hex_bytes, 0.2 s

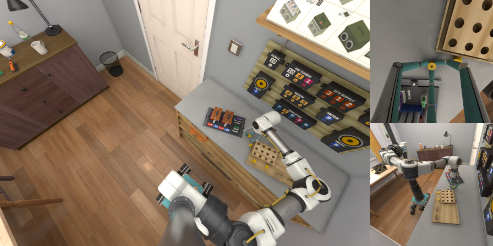R 475 1032 349, 0 100 0, -74 0 -68, 18, tips 0 -14 199, 14 9 199, -14 9 199. Base. Camera 1045, 0 92 40, 100 0 0

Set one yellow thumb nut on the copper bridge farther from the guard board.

8017FB78C800800800FB2800800800800800800800800800800800800
